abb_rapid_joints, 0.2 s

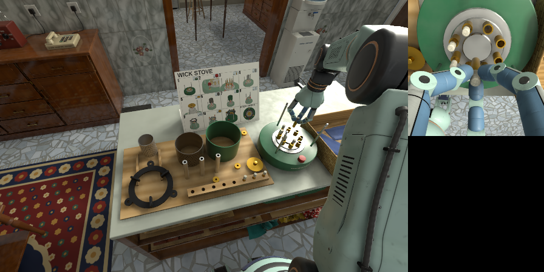R joints 31 33 80 4 61 85, 484 -291 1015, 0 1 -100, -46 -89 0, 7, tips 0 -12 146, 10 5 146, -9 5 146. Torso joints 287. Base. Head -12 50. Camera 47 194 1534, 63 -13 -77, -21 -98 0
MoveAbsJ [31.0,32.8,80.2,4.4,61.4,84.7], vmax, fine, tool0;
g_MoveTo 6.8;
Set_thumb [0.0,-12.2,146.0];
Set_index [9.9,5.2,145.8];
Set_middle [-9.3,5.5,145.8];
Set_torso [287.4];
Set_base [0.0,0.0,0.0];
Set_head [-12.1,49.9];

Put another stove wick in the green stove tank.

MoveAbsJ [32.8,36.8,78.4,4.3,59.1,84.5], vmax, fine, tool0;
g_MoveTo 0.0;
Set_thumb [0.0,-5.1,142.5];
Set_index [0.7,0.1,140.4];
Set_middle [0.3,0.2,140.3];
